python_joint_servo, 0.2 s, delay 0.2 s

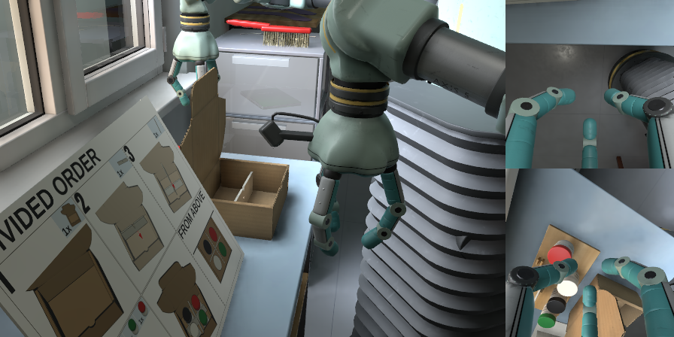R joints 96 61 -91 96 131 -115 -73, 492 -385 880, 0 0 -100, -84 55 0, 34, tips 0 -25 146, 21 12 146, -22 13 147. L joints 85 43 -73 106 -138 132 -77, 481 217 891, 0 0 -100, -3 -100 0, 40, tips 0 28 147, 24 -14 147, -24 -14 147. Torso joints 252. Base. Camera 768 657 1199, -33 -85 -41, -93 36 2
right.servo_j([1.669, 1.057, -1.580, 1.675, 2.292, -2.009, -1.274])
right.gripper.move(0.034)
right.move_thumb(0.000, -0.025, 0.146)
right.move_index(0.021, 0.012, 0.146)
right.move_middle(-0.022, 0.013, 0.147)
left.servo_j([1.479, 0.747, -1.267, 1.855, -2.412, 2.299, -1.349])
left.gripper.move(0.040)
left.move_thumb(0.000, 0.028, 0.147)
left.move_index(0.024, -0.014, 0.147)
left.move_middle(-0.024, -0.014, 0.147)
torso.move(0.252)
base.move(0.000, 0.000, 0.000)

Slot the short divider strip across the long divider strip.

right.servo_j([1.548, 0.738, -1.542, 1.298, 2.170, -1.918, -1.381])
right.move_index(0.021, 0.012, 0.147)
right.move_middle(-0.021, 0.012, 0.147)
left.servo_j([1.480, 0.749, -1.266, 1.858, -2.411, 2.300, -1.348])
